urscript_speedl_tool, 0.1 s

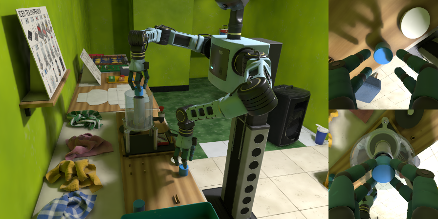R -112 366 1100, 0 100 0, 46 0 89, 21, tips 18 -18 131, 19 19 131, -19 19 131, -19 -18 131. L 98 622 881, 0 100 0, 46 0 89, 42, tips 19 29 131, 19 -29 131, -19 -29 131, -19 29 131. Base. Camera 1484, 1 40 92, 100 -2 0

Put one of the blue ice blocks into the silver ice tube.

speedl(in_tool([0.001, 0.002, 0.039, 0.00, 0.00, 0.00]), a=5) # right
rq_move(241) # right
set_thumb([0.000, 0.000, 0.000]) # right
set_index([0.010, 0.001, 0.000]) # right
set_middle([0.010, 0.001, 0.000]) # right
set_ring([0.010, 0.006, 0.002]) # right
speedl(in_tool([0.000, 0.000, 0.000, 0.00, 0.00, 0.00]), a=5) # left
rq_move(160) # left
set_thumb([0.000, 0.000, 0.000]) # left
set_index([0.000, 0.000, 0.000]) # left
set_middle([0.000, 0.000, 0.000]) # left
set_ring([0.000, 0.000, 0.000]) # left
set_base([0.000, 0.000, 0.00])
